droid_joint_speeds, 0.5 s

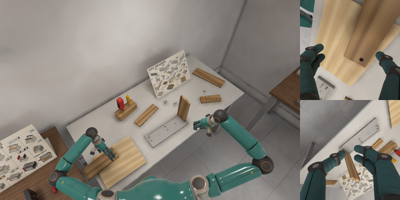R joints 92 110 -45 116 119 -85 -45, 416 -332 335, 27 23 -94, 9 96 26, 17, tips 0 -18 146, 12 17 146, -12 16 147. L joints 62 76 -34 108 102 -100 -82, 408 286 119, -24 -19 -95, 59 75 -30, 111, tips 0 65 145, 12 -63 147, -12 -63 147. Torso joints 430. Base. Camera -123 29 1403, 60 -6 -80, -13 -99 -2

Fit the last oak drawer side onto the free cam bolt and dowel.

[0.00, 0.00, 0.00, 0.00, 0.00, 0.00, 0.00, 0.86, 0.000, 0.000, 0.000, 0.000, 0.000, 0.000, 0.000, 0.000, 0.000, -0.36, 0.43, 0.13, 0.51, -0.39, 0.37, -0.50, 0.11, 0.000, 0.000, 0.000, 0.000, 0.000, 0.000, 0.000, 0.000, 0.000, 0.000, 0.000, 0.000, 0.000]
